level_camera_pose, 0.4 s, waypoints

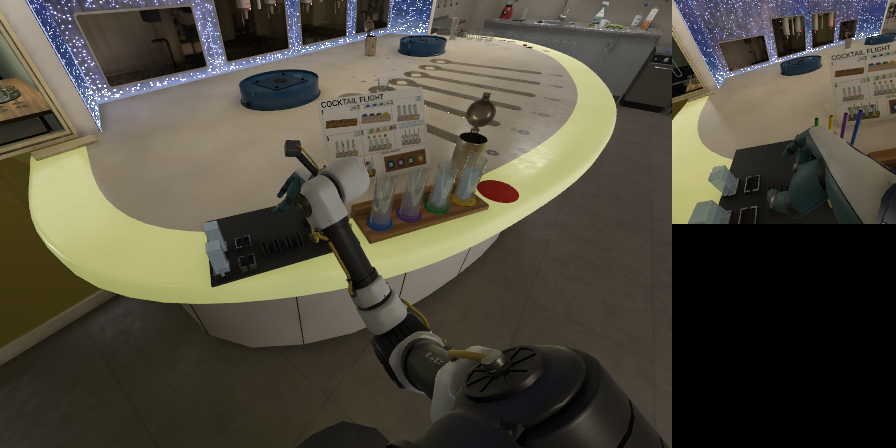R -131 408 533, -71 71 1, 1 0 100, 30, tips 15 16 124, 15 78 125, 6 44 74, -10 40 66, -21 39 59. Base. Head -35 41. Camera 595, 0 67 74, 100 0 0
R467602383429571501501500600030t500500500i500500500m500500500r500500500l500500500 B500500500 E500500

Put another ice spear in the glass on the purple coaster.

R438611370434571476466501594030t500499500l501500500 E501500
